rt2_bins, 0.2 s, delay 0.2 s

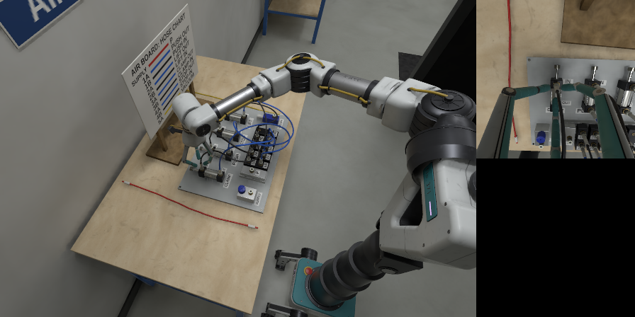R 657 -177 955, 0 0 -100, -46 -89 0, 27, tips 0 -20 199, 17 10 199, -17 10 200. Base. Camera 330 331 1841, 18 -53 -83, -95 -31 -1

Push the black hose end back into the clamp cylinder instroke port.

0 127 127 128 128 128 128 230 128 128 128 128 128 128 129 128 128 128 128 128
